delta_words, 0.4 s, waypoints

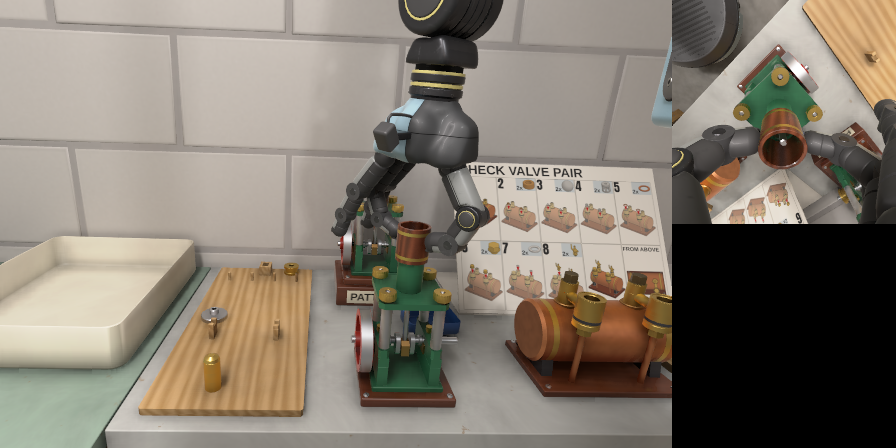R 104 170 491, -4 100 5, -73 -7 68, 36, tips 0 -32 157, 30 97 176, 0 27 160, -30 95 176. Base. Camera 376, 1 29 96, 100 -4 0

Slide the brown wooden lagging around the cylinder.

R down 36 close 15t500507497i500500500m500487495r500500500 B500500500
